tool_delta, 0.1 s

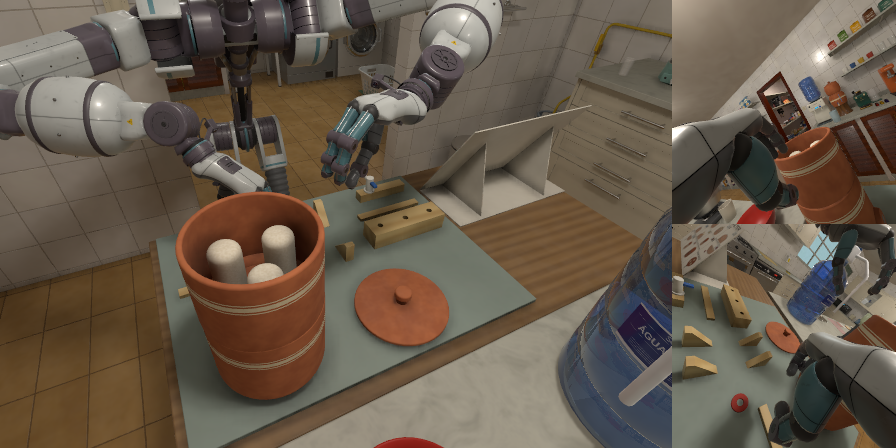R -170 519 614, 8 99 -10, 92 -11 -37, 29, tips 24 24 134, 25 92 135, 8 55 93. L 19 316 504, -43 77 -47, 41 63 66, 56, tips 21 -20 153, 30 -96 155, 6 -96 155. Base. Camera 656, 1 64 77, 100 -2 0

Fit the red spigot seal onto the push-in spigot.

R530495544509504516501t500500500i500500500m500500501 L523550495490510509501t500500500i500499500 B500500500
